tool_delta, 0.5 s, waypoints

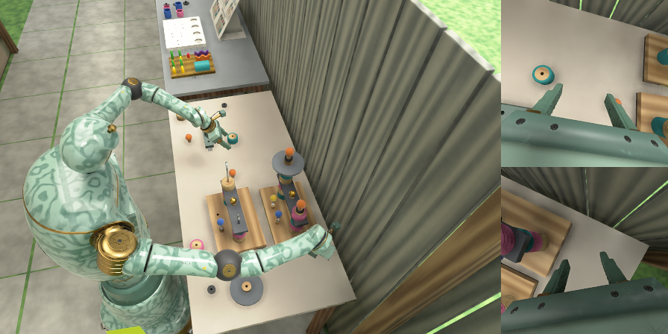R 253 1162 531, 21 94 27, 78 0 -62, 56. L -112 1168 1081, 54 83 12, 22 0 -98, 78. Base. Camera 1309, 0 79 62, 100 0 0

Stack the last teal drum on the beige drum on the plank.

R500500500 L516378563498513503500 B500500500
